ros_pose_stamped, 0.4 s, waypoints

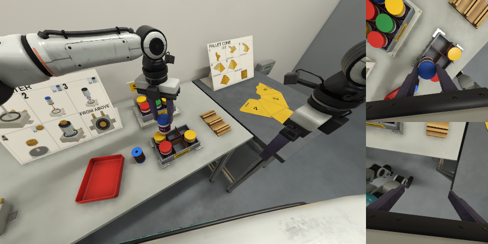R 290 -349 179, 0 0 -100, 32 -95 0, 128. L 487 3 167, -1 1 -100, -44 -90 0, 51. Base. Camera 147 -14 517, 65 -12 -75, -18 -98 0
right_pose: {position: {x: 0.2899, y: -0.3494, z: 0.1790}, orientation: {x: 0.987, y: 0.161, z: 0.000, w: 0.002}}
right_gripper: {position: 0.1276}
left_pose: {position: {x: 0.4872, y: 0.0030, z: 0.1666}, orientation: {x: -0.974, y: 0.227, z: 0.006, w: 0.001}}
left_gripper: {position: 0.0505}
base: {forward: 0.0000, left: 0.0000, turn_left: 0.000}

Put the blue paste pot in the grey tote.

right_pose: {position: {x: 0.2896, y: -0.3495, z: 0.1791}, orientation: {x: 0.987, y: 0.161, z: 0.000, w: 0.002}}
right_gripper: {position: 0.1280}
left_pose: {position: {x: 0.5051, y: -0.0792, z: 0.1510}, orientation: {x: -0.974, y: 0.228, z: 0.001, w: 0.000}}
left_gripper: {position: 0.0405}
